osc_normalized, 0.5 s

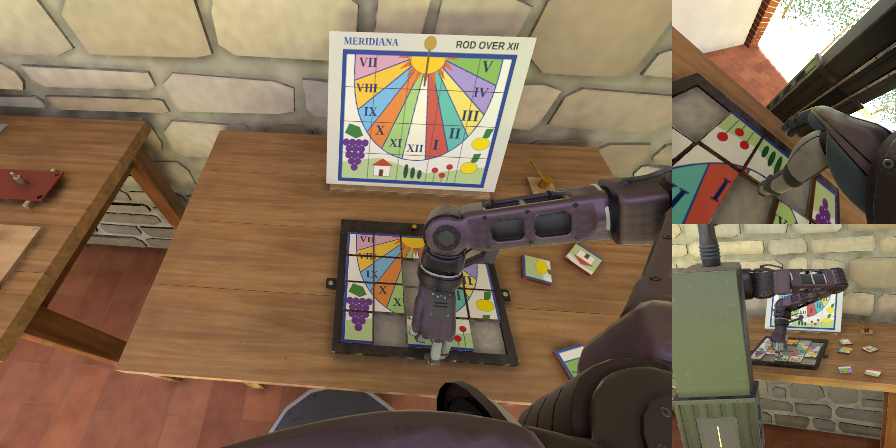R 231 -205 891, 2 0 -100, -96 27 -2, 72, tips 12 -3 105, 20 82 106, 6 82 105, -9 34 56, -18 33 50. Base. Camera 121 -16 1433, 55 -11 -83, -19 -98 0

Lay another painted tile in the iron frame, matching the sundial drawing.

[-0.145, -0.385, 0.089, 0.012, 0.024, -0.479, -0.85, 0.000, 0.000, 0.000, 0.000, 0.000, 0.000, 0.000, 0.000, 0.000, 0.000, 0.000, 0.000, 0.000, 0.000, 0.000, 0.000, 0.000, 0.000]
